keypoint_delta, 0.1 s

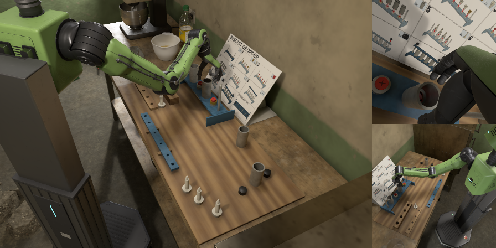R 105 799 1226, -22 97 -14, 95 25 20, 63, tips 15 8 124, 24 85 125, 6 86 125, -10 40 66. Base. Camera 969, 0 66 75, 100 0 0

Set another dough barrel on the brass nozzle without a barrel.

R508461482495500509507501496t500500500i500500500m500500500r500500499
